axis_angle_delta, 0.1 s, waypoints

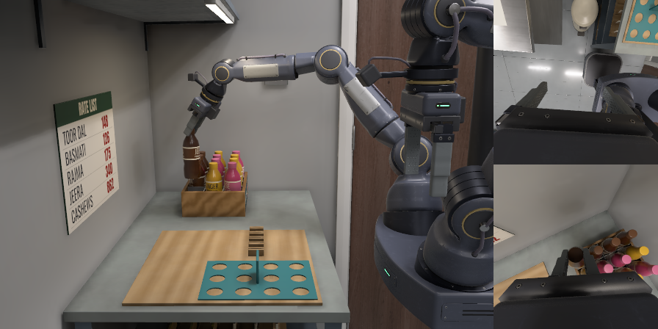R 689 -426 279, 53 -20 -82, -35 -94 0, 27. L 218 381 336, 0 0 -100, 0 -100 0, 110. Base. Camera 437 1048 510, 5 -97 -23, -100 -5 -2

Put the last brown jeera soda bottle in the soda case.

right position: -0.4 -0.9 -0.7; rotation: -0.22 -0.11 0.97 1.8; gripper: 1.8
left position: 0.0 0.1 0.0; rotation: -0.13 -0.99 -0.01 0.1
base: 0.0 0.0 0.0
